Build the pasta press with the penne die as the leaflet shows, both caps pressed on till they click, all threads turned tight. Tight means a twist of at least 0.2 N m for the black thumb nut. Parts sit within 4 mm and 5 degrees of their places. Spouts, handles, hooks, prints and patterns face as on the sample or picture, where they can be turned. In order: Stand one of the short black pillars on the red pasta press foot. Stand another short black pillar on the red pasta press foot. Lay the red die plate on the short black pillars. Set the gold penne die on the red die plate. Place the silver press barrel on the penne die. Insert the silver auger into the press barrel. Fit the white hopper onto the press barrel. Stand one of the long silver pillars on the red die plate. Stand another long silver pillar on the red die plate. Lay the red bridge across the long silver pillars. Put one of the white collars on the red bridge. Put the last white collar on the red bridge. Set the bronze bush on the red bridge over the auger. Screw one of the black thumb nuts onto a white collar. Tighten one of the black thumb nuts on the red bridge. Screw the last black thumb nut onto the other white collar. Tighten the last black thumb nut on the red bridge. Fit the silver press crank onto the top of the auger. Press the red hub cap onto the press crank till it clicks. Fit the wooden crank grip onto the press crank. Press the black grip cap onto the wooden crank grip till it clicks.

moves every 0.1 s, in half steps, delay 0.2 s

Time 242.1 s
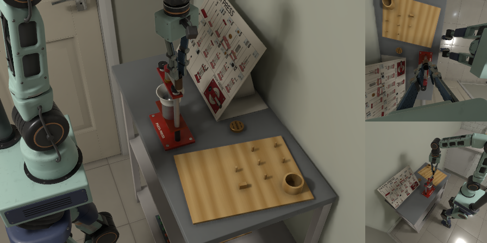C544 R494694493500600500425500434015e420602450

R502502496503500501500
hold
hold
hold
R500500500500500500510
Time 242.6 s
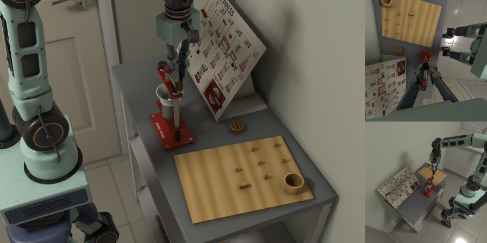C544 R494695493499600502424501434015e420602450

hold
hold
hold
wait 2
R500484500
R499464498
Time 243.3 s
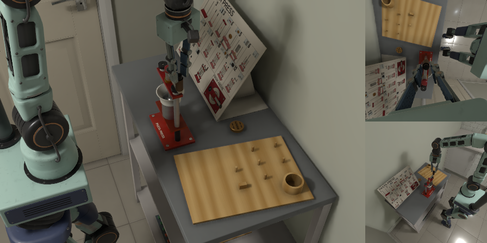C544 R494695493499600502424501434026e420602450

R492442488
R484430472
R470444448
R457470428
R451482415
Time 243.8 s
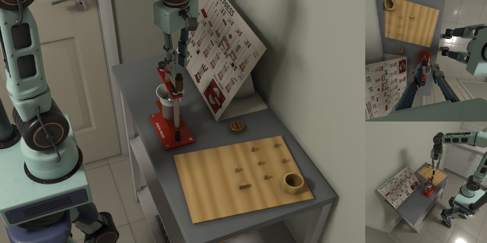C544 R492683490499600502425501434025e416602447

R449486416
R458490429
R466490441
R476494456
R485496474
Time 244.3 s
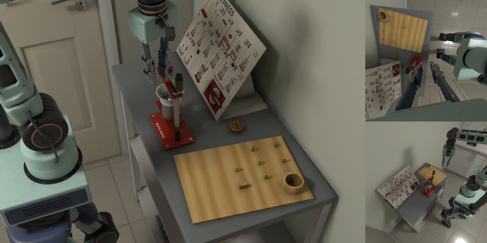C544 R480677469500600503425502434025e398603436

R492498488
R498500497
hold
hold
hold
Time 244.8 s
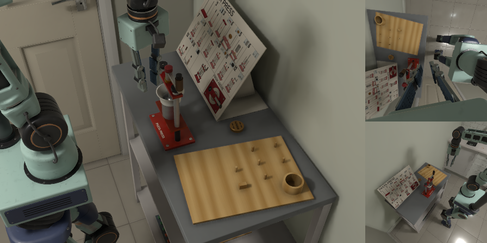C544 R476676463499600502425501434025e393605433

hold
hold
hold
hold
hold
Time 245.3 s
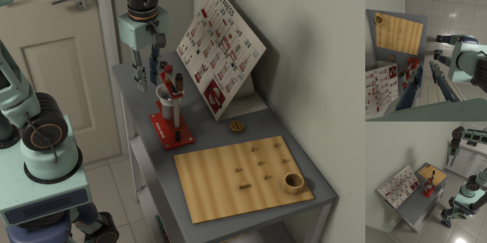C544 R476676463499600502425501434025e393604434

hold
hold
hold
hold
hold
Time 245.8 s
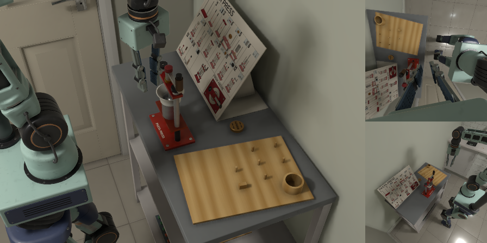C544 R476676463499600502425501434025e393604434

done
